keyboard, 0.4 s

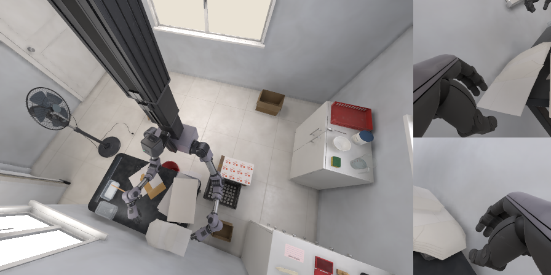R -624 1395 -118, 16 87 -47, 29 -50 -82, 30, tips 15 24 124, 22 69 125, 5 69 125, -11 40 66, -27 38 60. L -173 1459 -237, -49 83 -27, 72 56 41, 45, tips 15 -17 124, 23 -77 126, 5 -77 125, -11 -40 66, -27 -37 60. Base. Camera 2296, -5 92 39, 100 6 0

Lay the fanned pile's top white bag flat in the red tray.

L> a8 f18 w4 k1 e1 j2
